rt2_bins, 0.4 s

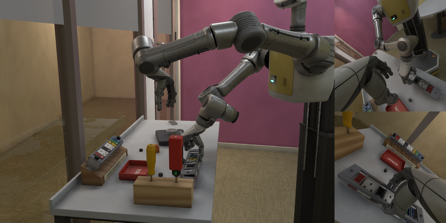R 577 168 859, -11 5 -99, 93 -35 -13, 49, tips 13 18 134, 26 83 135, 7 84 135, -11 46 60. L 685 201 1092, -1 -1 -100, 64 77 -1, 53, tips 13 -16 134, 25 -86 135, 7 -85 136, -11 -44 71. Base. Camera 879 1396 1325, -16 -96 -21, -99 17 -2

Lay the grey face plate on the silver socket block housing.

0 127 128 122 128 129 128 172 128 128 128 128 128 128 128 128 128 128 128 128 128 128 128 128 128 128 123 128 128 128 128 128 128 128 128 128 128 128 128 128 128 128
